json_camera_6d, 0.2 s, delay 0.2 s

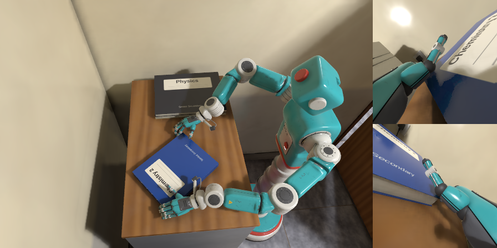R -6 45 984, -30 79 54, -92 -9 -39, 13, tips 70 41 41, 15 63 84, 3 65 83, -8 65 80, -20 72 66. L -57 276 820, -55 45 70, 79 0 62, 11, tips 70 -41 41, 15 -62 83, 3 -62 83, -8 -62 80, -20 -72 66. Camera 824, 0 -59 -81
{"right": {"position": [-0.006, 0.045, 0.984], "rotation": [0.259, 0.610, -0.749, -0.917, -0.090, -0.390], "gripper": 0.013, "thumb": [0.070, 0.041, 0.041], "index": [0.015, 0.063, 0.084], "middle": [0.003, 0.065, 0.083], "ring": [-0.008, 0.065, 0.080], "little": [-0.020, 0.072, 0.066]}, "left": {"position": [-0.057, 0.276, 0.820], "rotation": [-0.272, -0.895, 0.352, 0.788, 0.003, 0.616], "gripper": 0.011, "thumb": [0.070, -0.041, 0.041], "index": [0.015, -0.062, 0.083], "middle": [0.003, -0.062, 0.083], "ring": [-0.008, -0.062, 0.080], "little": [-0.020, -0.072, 0.066]}}

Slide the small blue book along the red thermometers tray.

{"right": {"position": [0.067, 0.051, 0.980], "rotation": [0.313, 0.593, -0.742, -0.922, 0.003, -0.387], "gripper": 0.015, "thumb": [0.070, 0.041, 0.040], "index": [0.014, 0.069, 0.081], "middle": [0.003, 0.065, 0.083], "ring": [-0.008, 0.065, 0.080], "little": [-0.020, 0.072, 0.066]}, "left": {"position": [-0.046, 0.266, 0.828], "rotation": [-0.267, -0.894, 0.360, 0.808, -0.004, 0.589], "gripper": 0.008, "thumb": [0.070, -0.041, 0.041], "index": [0.014, -0.058, 0.082], "middle": [0.003, -0.062, 0.083], "ring": [-0.008, -0.062, 0.080], "little": [-0.020, -0.072, 0.066]}}
